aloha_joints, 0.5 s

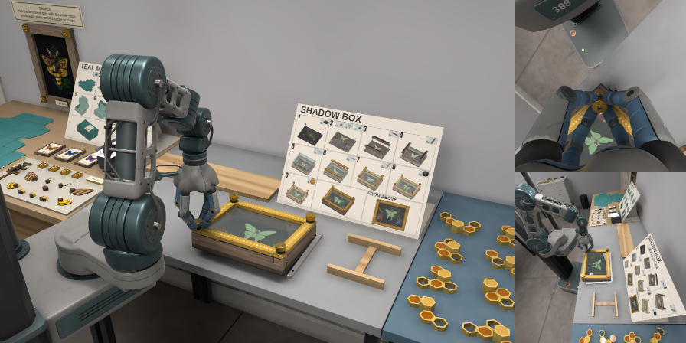R joints 85 -111 14 121 1 53 11, 331 -42 96, -13 -7 -99, 96 25 -15, 18, tips 0 -19 157, 18 0 157, 0 17 157, -18 0 157. Torso joints 574. Base. Camera -344 -940 846, 62 62 -48, 69 -72 -4
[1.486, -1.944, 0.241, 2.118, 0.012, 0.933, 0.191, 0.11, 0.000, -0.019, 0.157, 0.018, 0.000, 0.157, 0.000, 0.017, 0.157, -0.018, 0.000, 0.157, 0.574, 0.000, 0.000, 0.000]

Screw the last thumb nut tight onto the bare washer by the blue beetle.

[1.261, -1.667, 0.395, 1.775, -0.136, 1.402, 0.272, 0.02, 0.000, 0.005, 0.143, -0.018, -0.001, 0.132, 0.000, -0.018, 0.131, 0.020, -0.001, 0.129, 0.575, 0.000, 0.000, 0.000]
